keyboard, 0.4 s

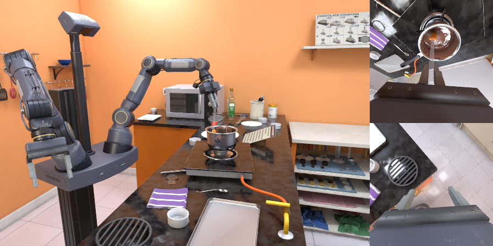R -411 359 770, 25 91 -34, -80 0 -60, 88. L 154 246 1382, 29 90 -33, 75 0 66, 12. Base. Camera 1430, 0 24 97, 100 1 0

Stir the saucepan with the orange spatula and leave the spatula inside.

L> d55 f1 s40 x12
